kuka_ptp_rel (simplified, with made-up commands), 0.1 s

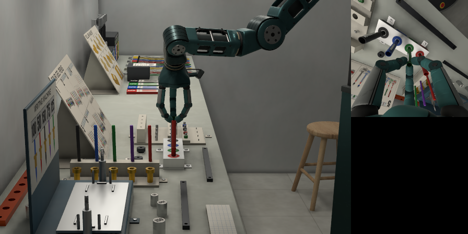R joints -80 38 56 -39 -102 -82, 230 469 136, 0 1 -100, -91 41 1, 9, tips 0 -14 152, 11 6 152, -10 6 152. Torso joints 792. Base. Camera -1227 1226 564, 86 -45 -25, -46 -89 1

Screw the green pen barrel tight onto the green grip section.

PTP_REL {A1 0.79, A2 3.96, A3 -7.93, A4 4.36, A5 -2.45, A6 11.71}
GRIP(9.6)
SET_thumb({thumb_x 0.0, thumb_y -4.5, thumb_z 1.8})
SET_index({index_x 4.6, index_y 2.8, index_z 1.6})
SET_middle({middle_x -3.7, middle_y 1.9, middle_z 2.4})
